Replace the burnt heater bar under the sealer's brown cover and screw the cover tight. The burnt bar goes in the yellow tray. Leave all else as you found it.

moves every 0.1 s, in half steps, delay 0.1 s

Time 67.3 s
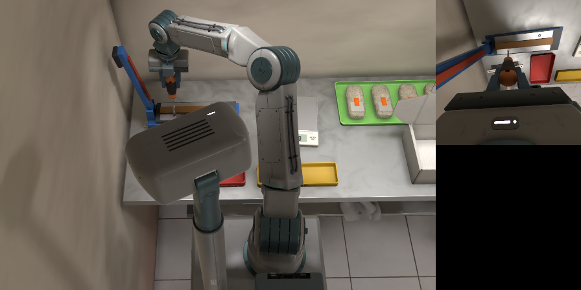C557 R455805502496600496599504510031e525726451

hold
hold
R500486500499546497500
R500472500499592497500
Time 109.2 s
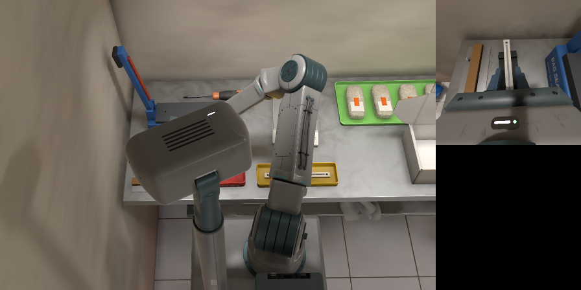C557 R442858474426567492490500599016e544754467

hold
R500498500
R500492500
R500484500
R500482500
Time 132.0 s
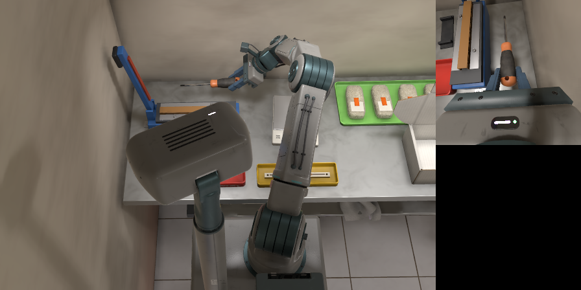C557 R498845535431572501501500600032e548747463

R484428492500498425500
R486436493499500409500
R488440492499500400500
R487446494500500394500
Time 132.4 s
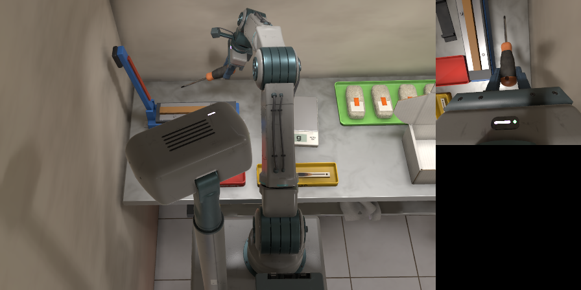C557 R495827533474597499500501600032e522731455

R483450494501500392500
R479464492501500396500
R477480493502500403500
R481504493502500426500
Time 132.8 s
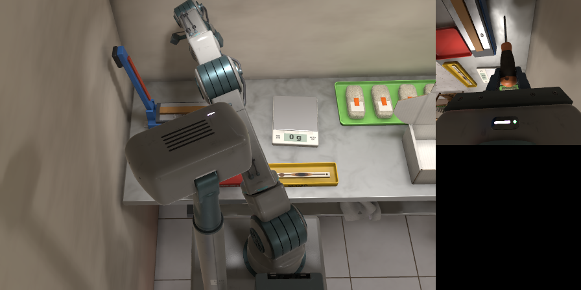C557 R492817532545589500500501600032e489739451

R485524495500498449500
R495534497500500473500
R498534499
R500524500
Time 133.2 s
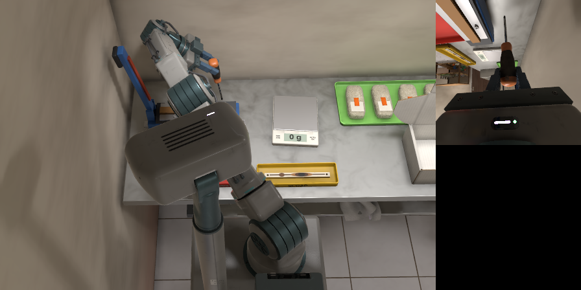C557 R489820531576565500499500600032e475755452

R500516500500498500500
hold
R502510501
hold
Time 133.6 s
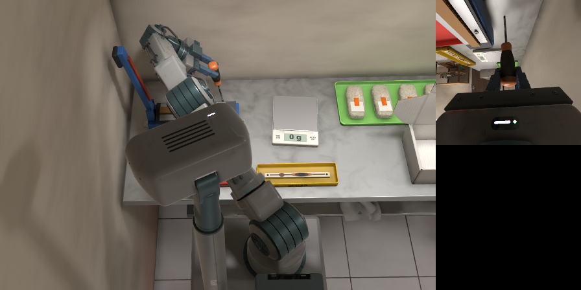C557 R488823531577564501499500600032e474757453

hold
R502510501499500506506
R502510501500500513500
R502512501499500526500
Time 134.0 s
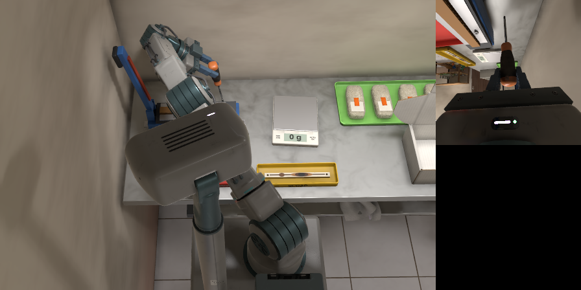C557 R488823531576565501499500600033e474757453

R500514500499500539500
R498516499498500550500
R496516498497500556500
R496516500497500558500
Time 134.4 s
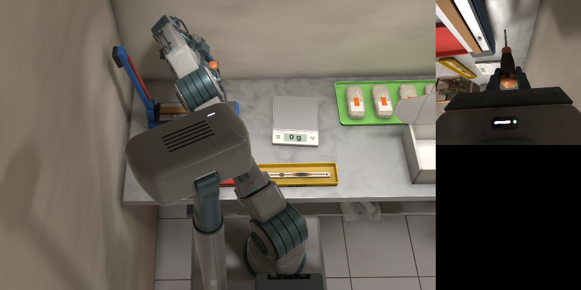C557 R488823531556583502499499600033e481747452

R496514500496500556500
R497512501497500547500
R496512503502500538500
R497510501502500523500
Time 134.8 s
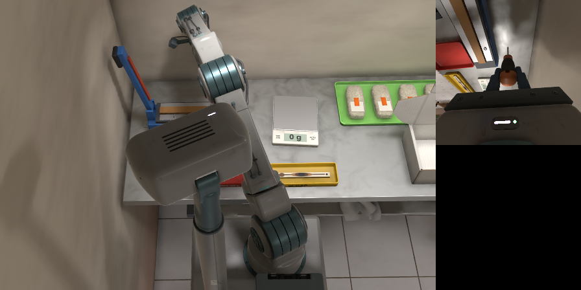C557 R487824531527596500499501600032e494736452

R497510501501500512500
hold
R497510501500498504500
hold
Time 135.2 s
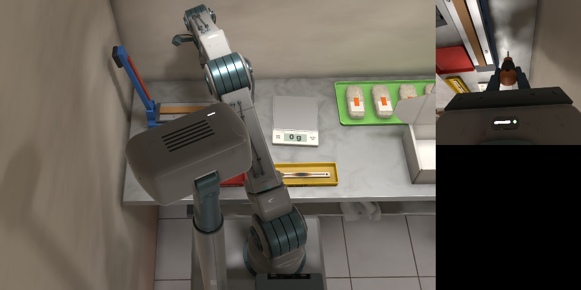C557 R487824531517599500500500600032e498734452

hold
R499500502501500503490
R500492500501498503500
R500476500499486502500
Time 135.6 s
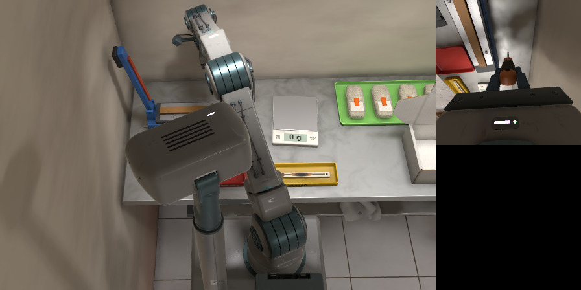C557 R487824531516599500499500600031e499734452

R500460500500468500500e520478490
R499454502500438500500
R500454500499414502500
R498454499498398504500
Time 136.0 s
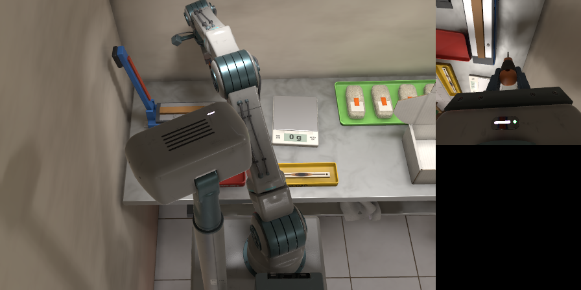C557 R486818531515599504476500597031e502730449

R497456496498390504500
R496458494497386501500
R497458492496384500500
R494458488496384500500
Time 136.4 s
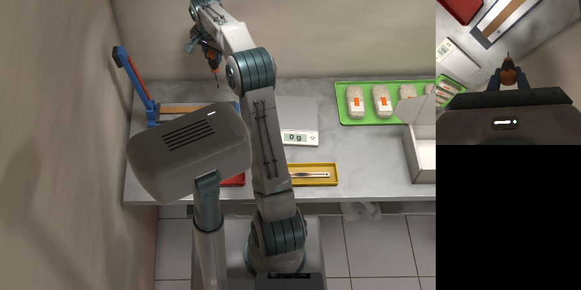C557 R486808530506599511410500544031e511723445

R495460487496384500500
R495462482496384500500
R494462480496386498500
R495466473496386498500
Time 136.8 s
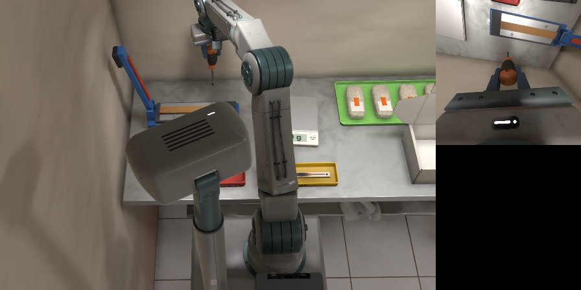C557 R485799527496600509407500464031e520719444

R495472469497384496500
R495482464497384496500e534498499
R493492463498384495500
R495504464498384495500
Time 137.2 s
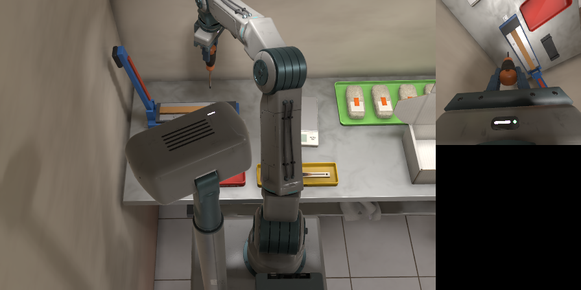C557 R484794522493600503454500411031e527718442

R496516467498386495500
R497524474500396496500
R500526482501408498500
R498520490501432498500
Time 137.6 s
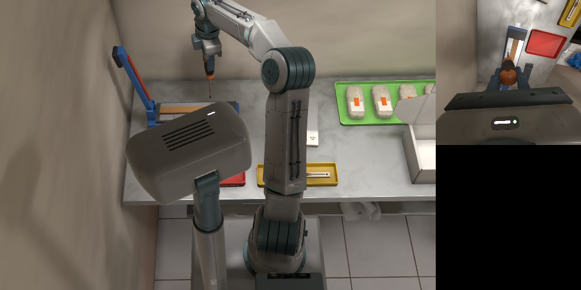C557 R482798515497600498539500408031e531719443

R500514496501456498500
R501508498501476498500
R501504498500488500500
hold
